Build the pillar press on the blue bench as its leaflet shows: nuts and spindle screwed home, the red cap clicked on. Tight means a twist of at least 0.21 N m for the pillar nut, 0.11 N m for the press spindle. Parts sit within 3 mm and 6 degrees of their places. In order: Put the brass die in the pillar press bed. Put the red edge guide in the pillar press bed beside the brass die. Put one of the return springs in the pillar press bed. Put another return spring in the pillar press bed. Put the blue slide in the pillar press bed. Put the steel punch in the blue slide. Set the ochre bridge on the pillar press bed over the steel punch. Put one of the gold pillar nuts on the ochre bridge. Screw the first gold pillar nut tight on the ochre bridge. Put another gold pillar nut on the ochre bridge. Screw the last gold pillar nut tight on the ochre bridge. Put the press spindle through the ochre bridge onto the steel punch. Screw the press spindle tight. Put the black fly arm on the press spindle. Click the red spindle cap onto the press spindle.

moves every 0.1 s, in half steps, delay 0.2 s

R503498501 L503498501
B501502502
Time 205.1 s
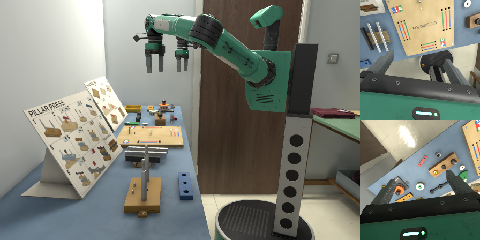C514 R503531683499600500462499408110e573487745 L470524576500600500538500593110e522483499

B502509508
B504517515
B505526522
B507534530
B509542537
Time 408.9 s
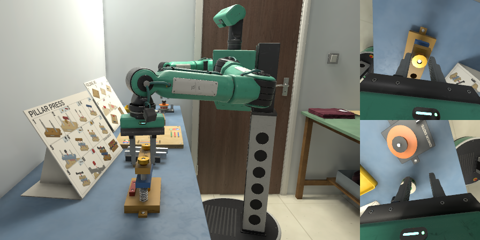C514 R474582728501600499596499473040e553526777 L474575422500600501406500465039e559528459

L503498501498436501500
L503498501500478500500
hold
L503496501500500500461
hold
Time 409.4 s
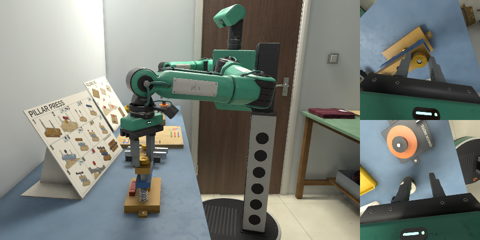C514 R474582728501600499596499473040e553526777 L474574422500600500434500425039e559529459

hold
hold
L501498502500508500500
L501498502500546500500
L501498502500588500500e498502501
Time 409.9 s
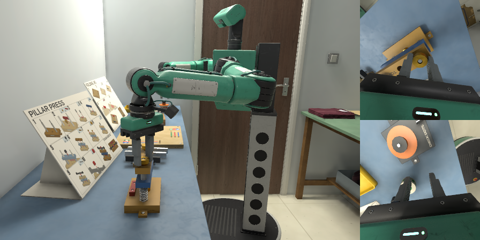C514 R474582728501600499596499473040e553526777 L474574422500600500433500426031e559529459

L500498500500608500500
L500498500501610502500
L500498500501610502500
L500498500500610500500e498502501
L500498500500610500500
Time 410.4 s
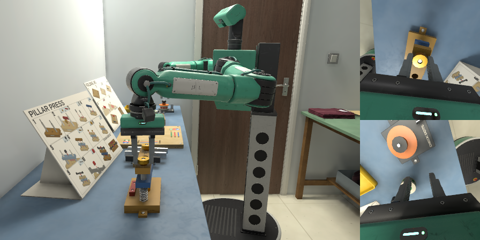C514 R474582728501600499596499473040e553526777 L474574422500600500401500510031e559528459

L500498500500610500500
L500498500500610500500
L500498500501610502500e500498500
L500498500501610502500
L500498500500610500500e498500501
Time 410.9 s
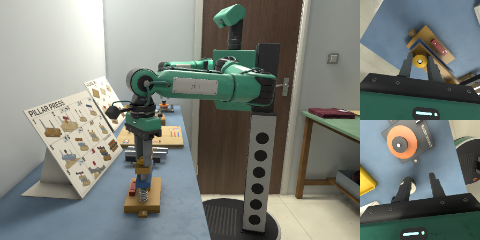C514 R474582728501600499596499473040e553526777 L474575422500600500458500591031e559527459

L501498502500610500500
L501498502501610502500e500500500
L501498502501610502500
L500498500500610500500
L500498500500610500500e498500501
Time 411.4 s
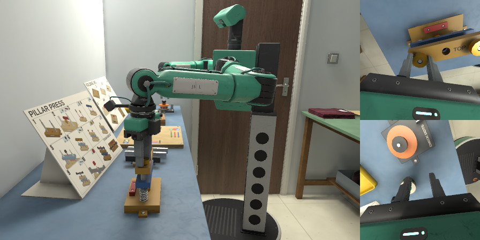C514 R474582728501600499596499473040e553526777 L474575422500600500556500583031e559527459

L501498502500610500500
L501498502500610500500
L501498502502610499500e494502500
L500498500502610499500
L500498500501610502500
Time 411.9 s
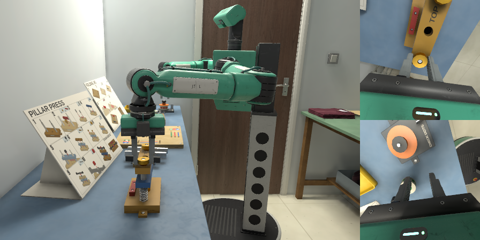C514 R474582728501600499596499473040e553526777 L474575422500600500600500494031e559527459

L501498502499612503500
L501498502500606500500e498502501
L501498502500568500500
hold
hold
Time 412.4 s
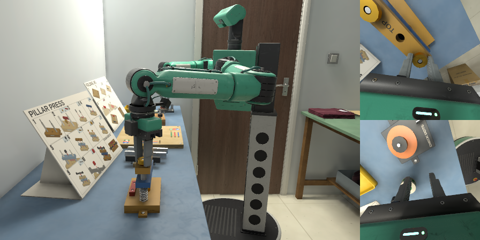C514 R474582728501600499596499473040e553526777 L474575422500600500559500419031e559526459

hold
L503496503500504500510
hold
hold
hold
hold
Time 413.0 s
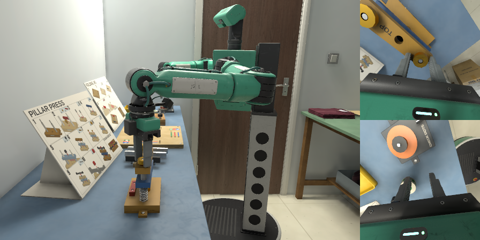C514 R474582728501600499596499473040e553526777 L474575422500600500557500418041e559526459

L502498499
hold
hold
hold
L503486501
L503476503
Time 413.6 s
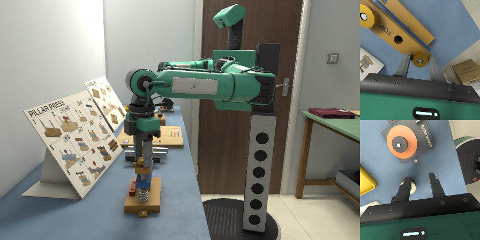C514 R474582728501600499596499473040e553526777 L474575422500600500557500418041e559526459

L502470508500498500500
L502470514500496500500
L500476534500494500500
L499482557500490500500
L499484582500486500500
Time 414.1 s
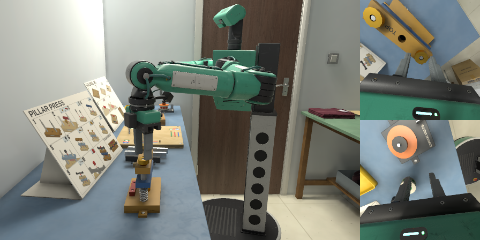C514 R474582728501600499596499473040e553526777 L474569424500600500558500419041e560526459

L498484601501482502500e520506502
L497488610501480502500e509512501
L496490613500478500500
L494492615502476499500
L493494618502474499500
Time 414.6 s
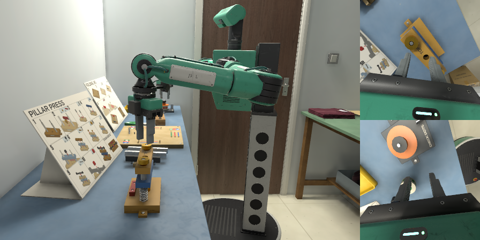C514 R474582728501600499596499473040e553526777 L472566449499600500570500429041e564527460

L493494618502474499500e480504498
L494496615502474499500
L493496616502474499500
L491498616500472500500
L488500615501472502500
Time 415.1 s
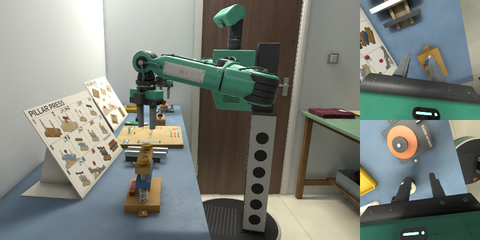C514 R474582728501600499596499473040e553526777 L470564480500600500585500448041e559526459

L488502615503472501500e435498502
L488502615502472499500
L488504615502472499500
L488506615502470499500
L490506614502470499500
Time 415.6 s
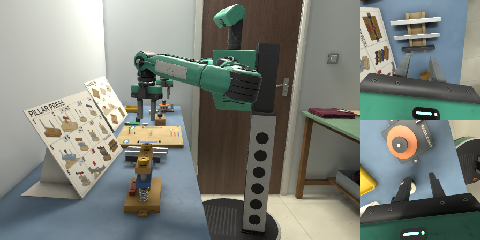C514 R474582728501600499596499473040e553526777 L467565511500600499596500472041e541524459

L490506614500470500500
L492508614501470502500
L494508613503470501500
L498506612502470499500e394486548
L500506613502470499500e390486558
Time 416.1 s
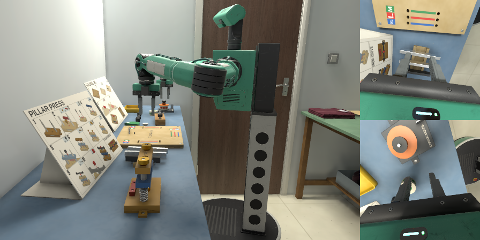C514 R474582728501600499596499473040e553526777 L463567542500600499600500500041e513521467

L502506613501472502500e393488565
L505506614500472500500e394486576
L507506613502472499500
L507504613503472501500
L508504613502472499500
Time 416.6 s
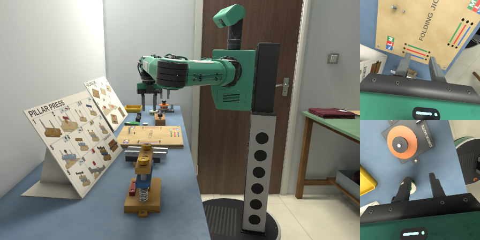C514 R474582728501600499596499473040e553527777 L463570573500600499596500527041e484517486

L510504612500472500500
L510504612501472502500
L512504612503474501500e437494612
L512504612502476499500e445494612
L512504612502476499500e454494619
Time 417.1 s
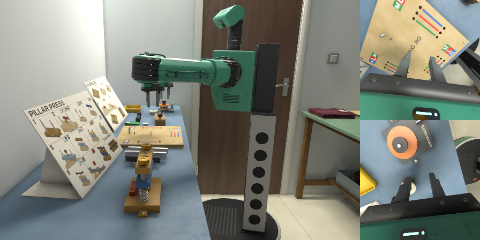C514 R474582728501600499596499473040e554526777 L465571604499600499586501551041e463516514

L512506612502478499500
L512506610503480501500
L512506605501480502500
L510506591501482502500
L509508575502488499500
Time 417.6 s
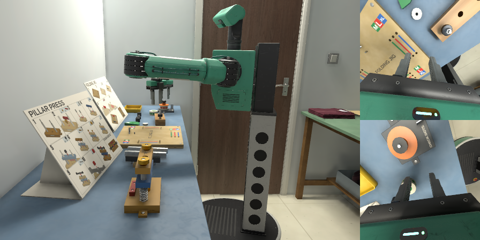C514 R474582728501600499596499473040e554526777 L468573635500600500573500568041e453515546

L507510548502494499500
L504508526
L502504508
hold
L501498497
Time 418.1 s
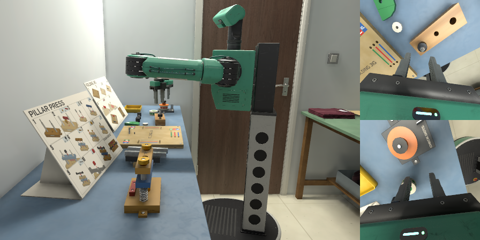C514 R474582728501600499596499473040e554526777 L470576650500600499568500573041e452517559

hold
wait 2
L501498496
L500498494
L502500493
hold
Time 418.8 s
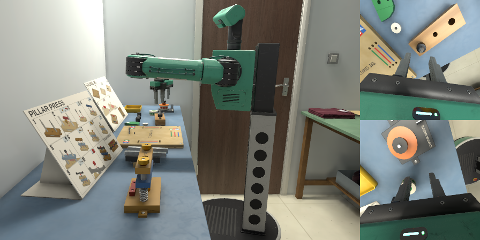C514 R474582728501600499596499473040e554526777 L470576650500600500568500573041e452517559

L501498497
hold
L502500499
L504508501e500502506
L507520502e499504504
L509536501
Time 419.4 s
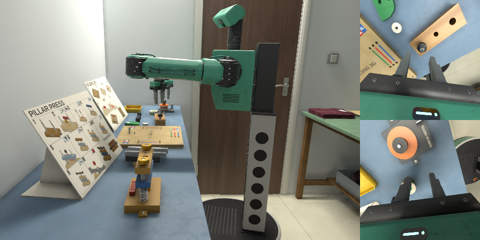C514 R474582728501600499596499473040e554526777 L470576650500600500568500573041e452517559

L507548502
L504550501
L502548499
L501544497
L501538497
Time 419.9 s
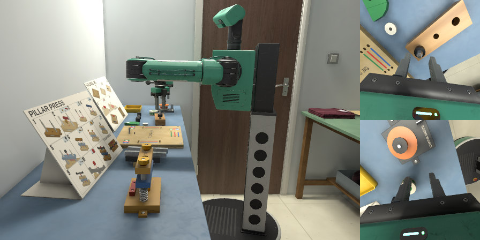C514 R474582728501600499596499473040e554526777 L471587651500600500568500573041e452524561

L501528497
L503516497
hold
L501500497
L501498497502500499460
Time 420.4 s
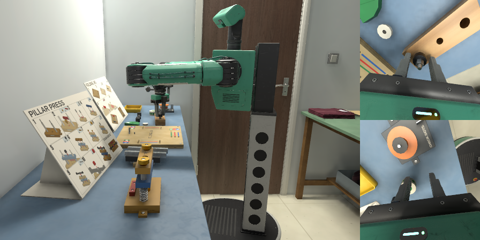C514 R474582728501600499596499473040e554526777 L471596651500600500568500573041e452528561

hold
hold
hold
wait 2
L501488497
L501474497
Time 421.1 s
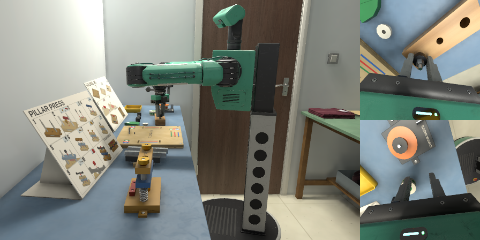C514 R474582728501600499596499473040e554526777 L471596651500600500568500573029e452528560

L502456499
L501442497500498500500e498466501
L501432491500492500500e500460494
L500428479500484500500e501462483
L503428455500476500500e503462455
